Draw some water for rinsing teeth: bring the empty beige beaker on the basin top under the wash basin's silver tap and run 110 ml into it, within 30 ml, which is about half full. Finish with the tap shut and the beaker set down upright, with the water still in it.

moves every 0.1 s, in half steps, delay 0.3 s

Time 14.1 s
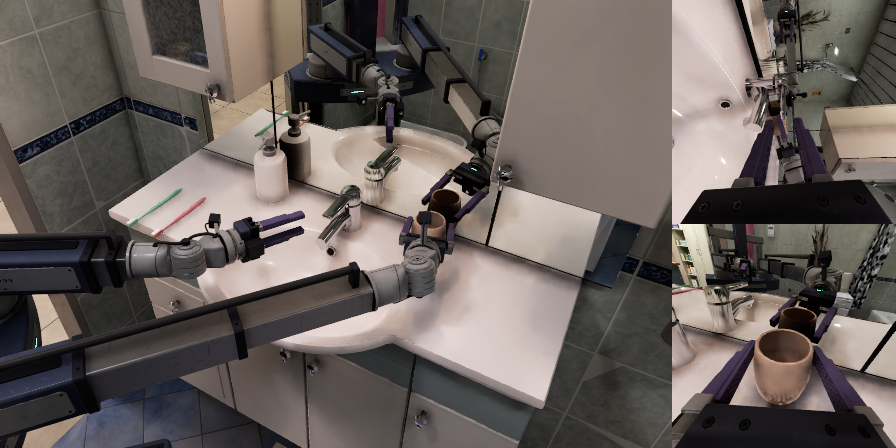C539 R556688481527525593596500472080e515672414 L485676469585507553506400504030e407672435

R498498499500500500460
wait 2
R500496500500500500490
R500496500500500500490
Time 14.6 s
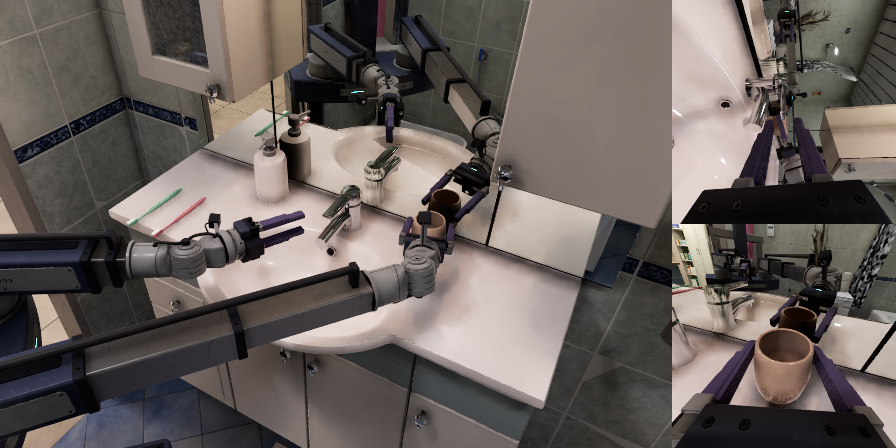C539 R556688481527525593596500472079e515672414 L485676469585507553506400504030e407672435

R500496500500500500490
hold
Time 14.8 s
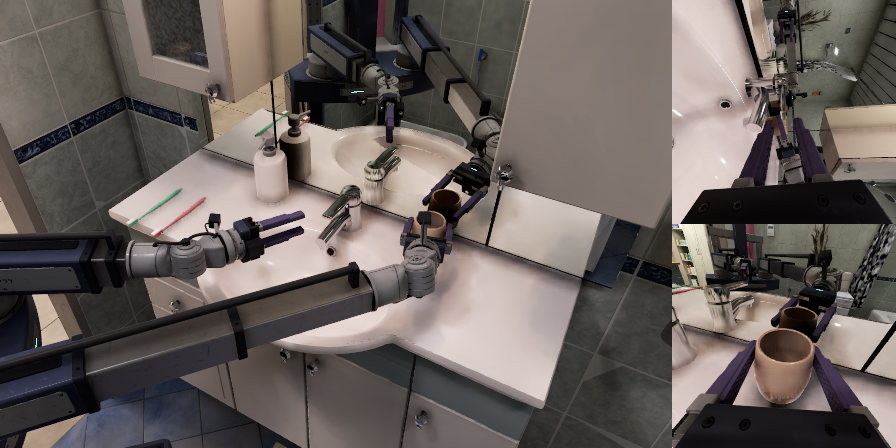C539 R556688481527525593596500472074e515672414 L485676469585507553506400504030e407672435

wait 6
R496496500
hold
hold
hold
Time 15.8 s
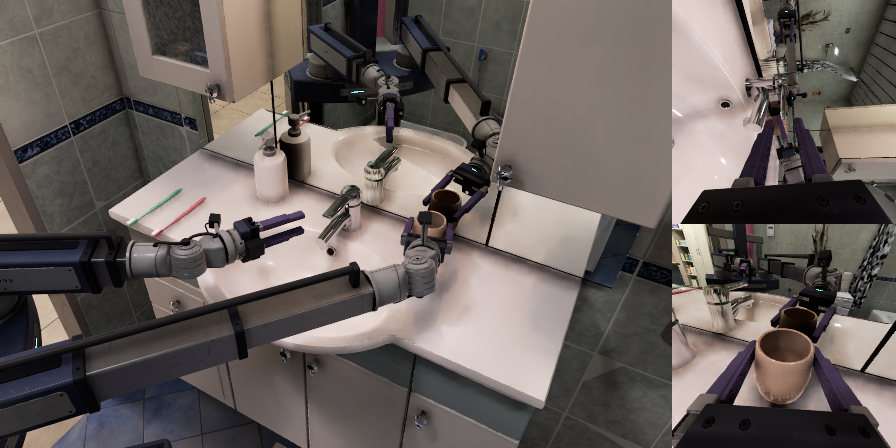C539 R556688481527525593596500472074e516672414 L485676469585507553506400504030e407672435

R497494497503500499500
R493490495
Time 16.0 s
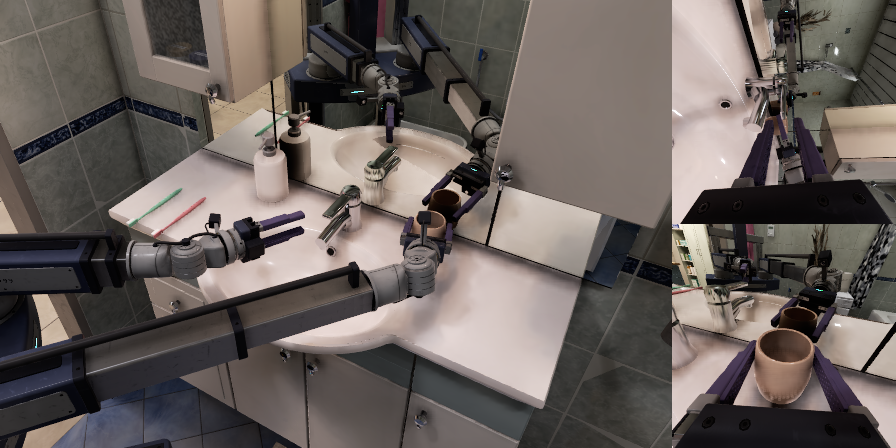C539 R556688481527525593596500472074e515672414 L485676469585507553506400504030e407672435

R482480490508496497500
R469470482512494497500
R449460472517490496500
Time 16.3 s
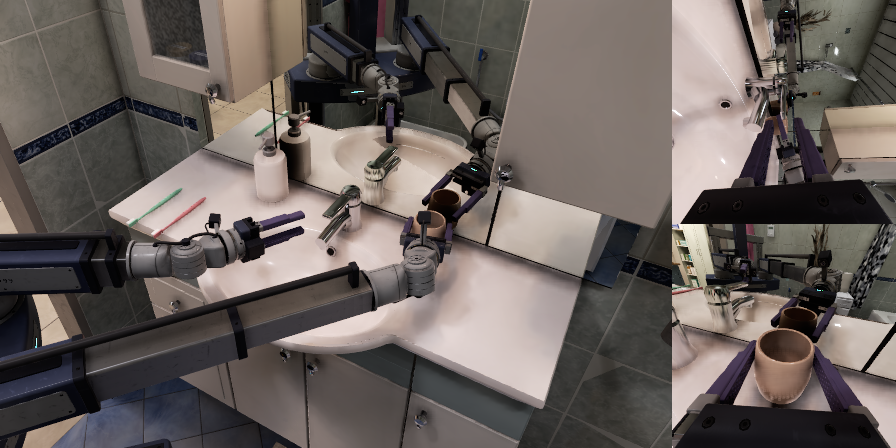C539 R556688481527525593596500472074e515672414 L485676469585507553506400504030e407672435

R432454462519488495500 L498496499
R417460451517484496500 L498494499501500498500
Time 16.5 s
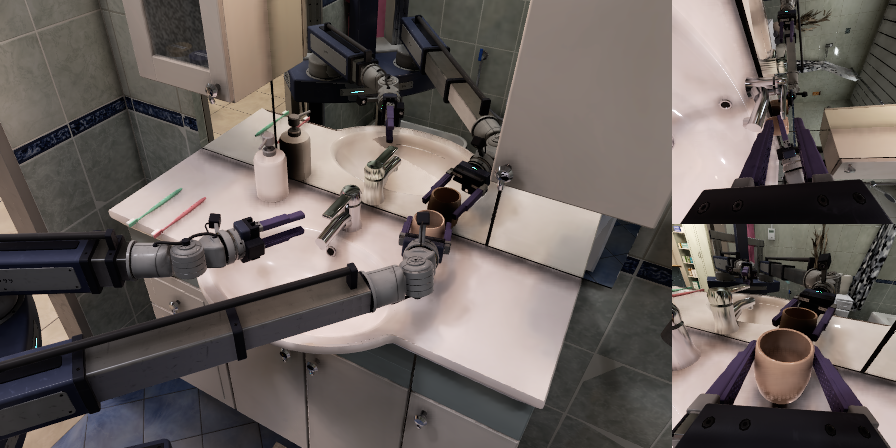C539 R554686481527523594596500473074e514672413 L485676469585507553506400504030e407672435

R406476446510482498500
R401498446500480500500 L501494498501500498500
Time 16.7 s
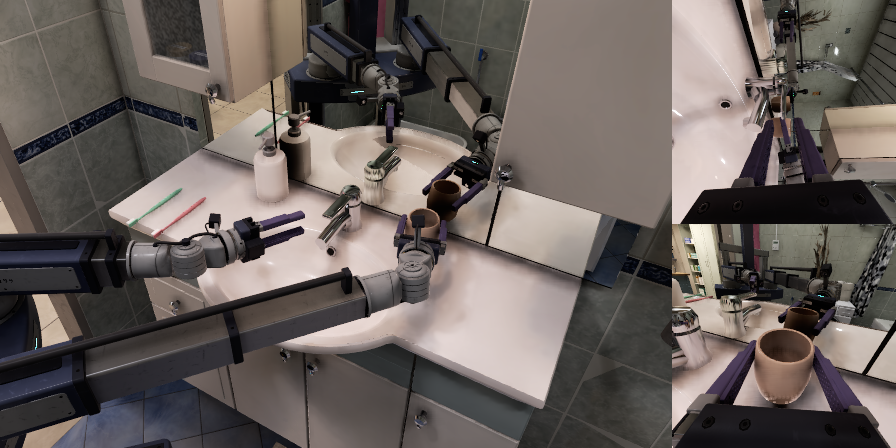C539 R550683478524517596597500476074e511672410 L485676469585507553506400504030e407672435

R401520451491478501500 L506496502
R412538462482480501500 L516498509
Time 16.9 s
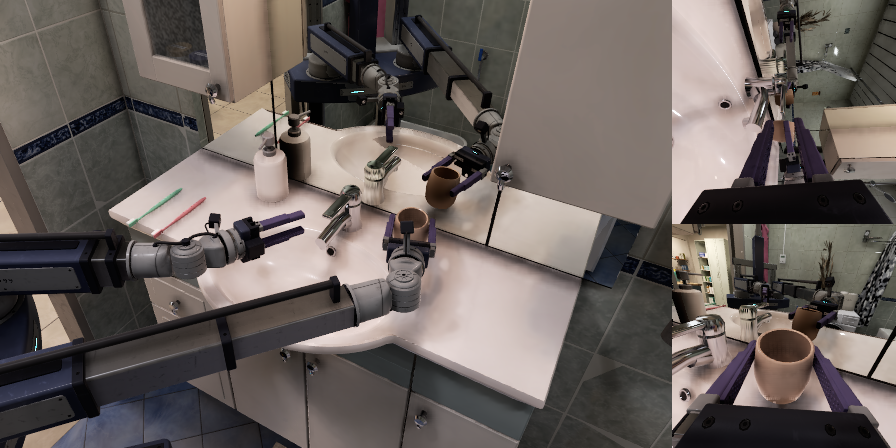C539 R542679473519511598598500481074e506672404 L485676469585507553506400503030e407672435

R419554471473480502500 L527500518
R428562480470482500500 L535502524499500502500
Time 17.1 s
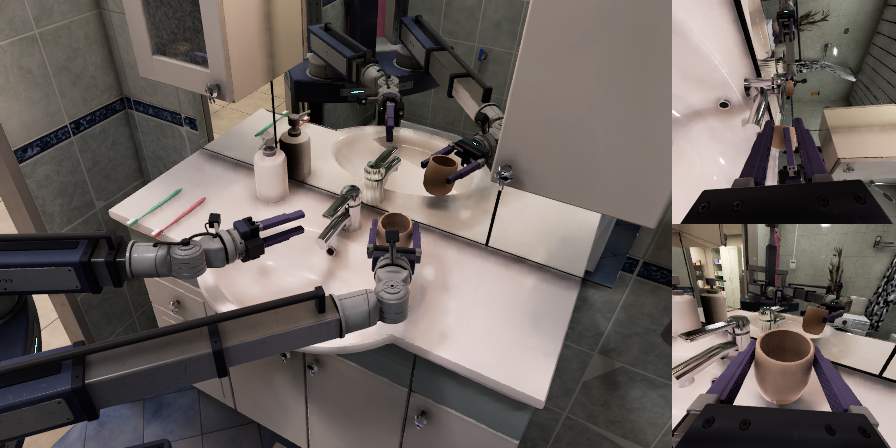C539 R531679468512510599599500487074e500672398 L485676469585506553505400503030e407672435

R435564489468484499500 L539504526
R440564502468484499500 L541504526499500502500
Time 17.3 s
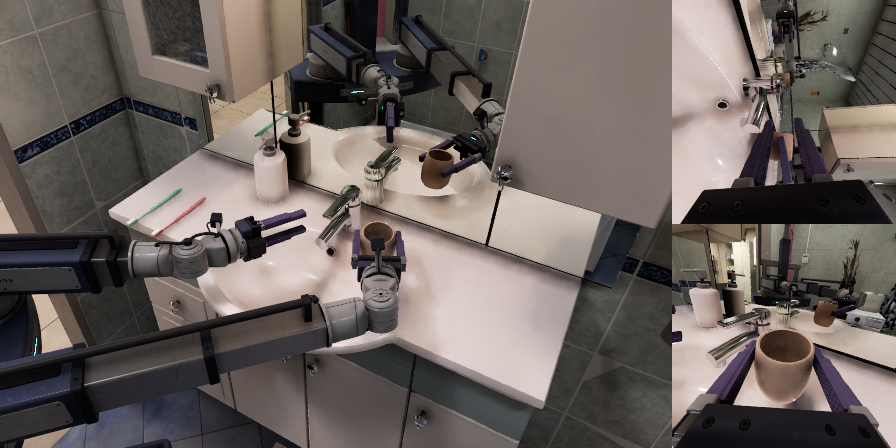C539 R522682463505516599600500495074e495672395 L486676470585506553505400503030e408672436

R442564512466484498500 L543504527499500502500
R447560521468484497500 L539504526497500501500
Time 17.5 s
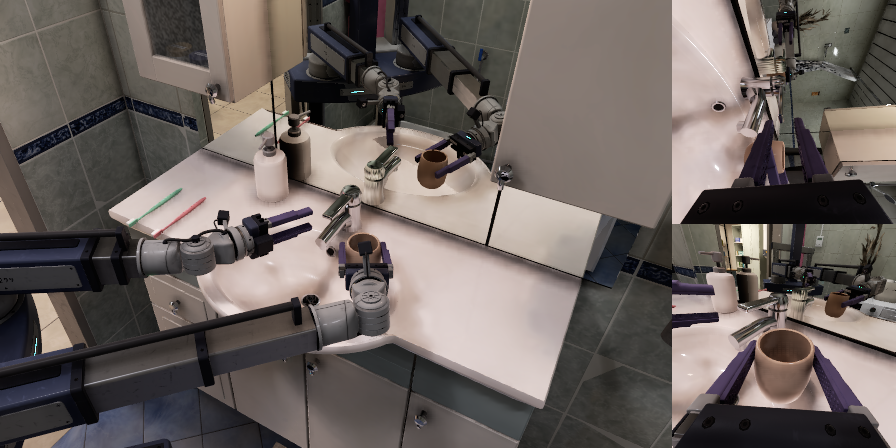C539 R515688461499526597600500501074e491672394 L490676472585507553506400503030e412672438

R452552530471486496500 L533504521497500501500
R457538538477486497500 L522502514499500502500
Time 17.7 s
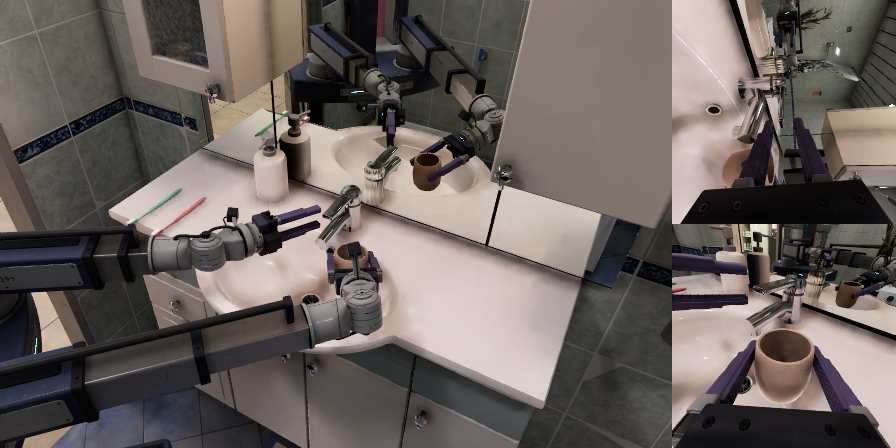C539 R508695461494537593600500506074e488672396 L494677475585507553506400504030e416672440

R463526541484488497500 L515500511
R472514534490492498500
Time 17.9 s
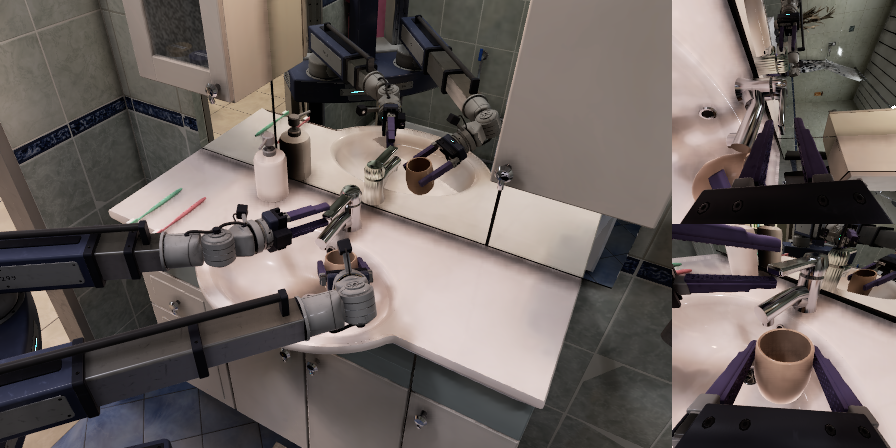C539 R503701463489547588599500512074e486672400 L499677477585508553507400505030e421672442

R480506526496494498500 L501498503
R489500515498496499500 L500498500
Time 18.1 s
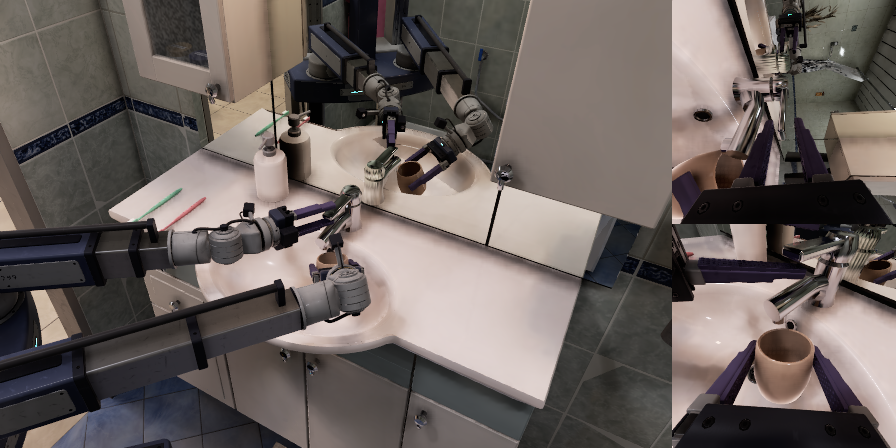C539 R499706467486554583599500517074e484672406 L502678479585509553508400505030e424672443

R494500508
hold
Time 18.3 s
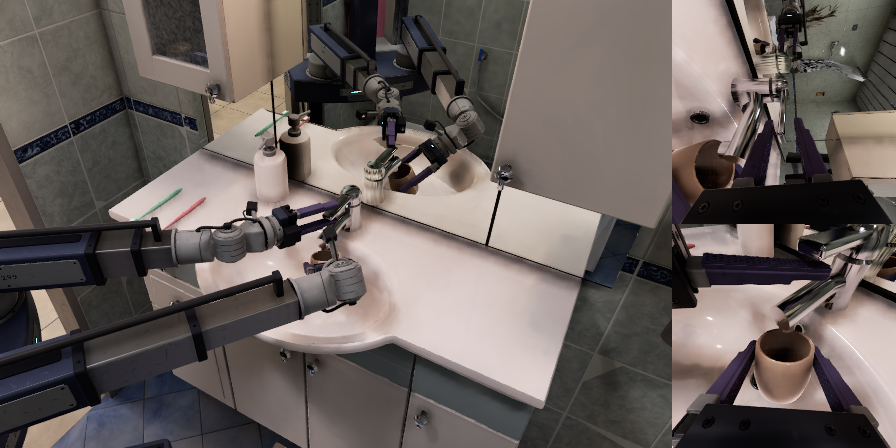C539 R496708471483557580598500520074e483672411 L503678480584510553508400505030e425672444

hold
hold
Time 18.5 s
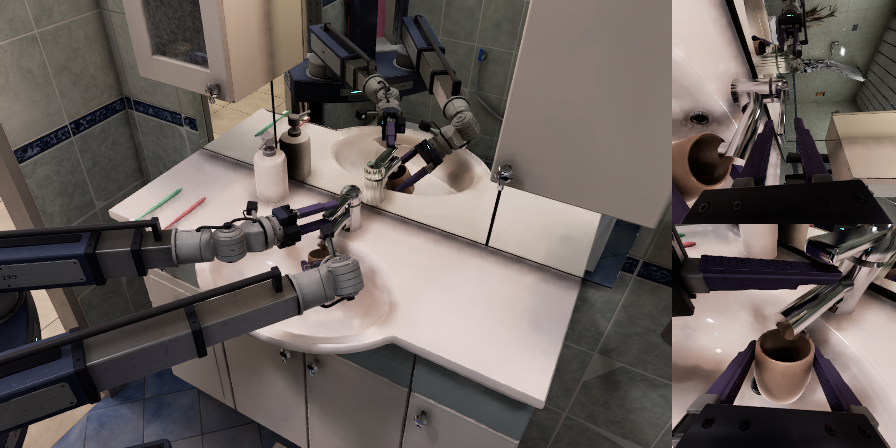C539 R494708473482558579598500522074e483672413 L503678480584510553508400505030e425672444

L498492499502500496500
L498482499503500493500
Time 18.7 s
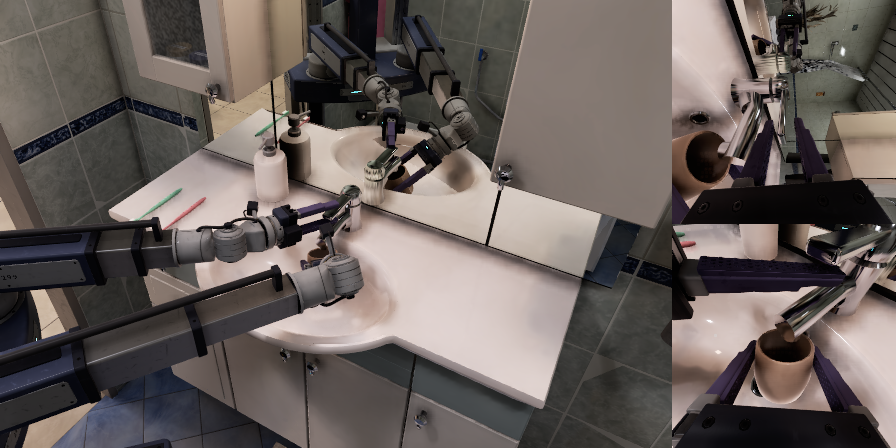C539 R494709473482558579598500522074e483672413 L503678480584510553508400505030e425672444

L498472499507500490500
L498468499507500488500
L499470497507500490497
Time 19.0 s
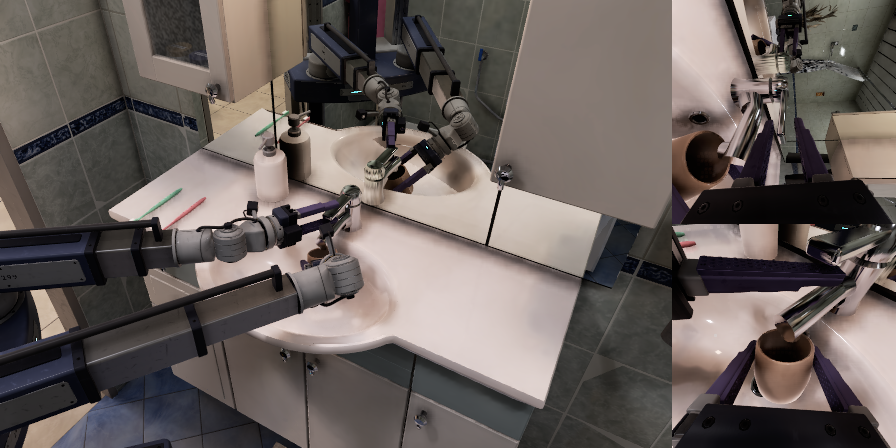C539 R494709473482558579598500522074e482672413 L503678480585509553508400505030e425672444

R498496499 L499474497506500492500
L499482497505500493500
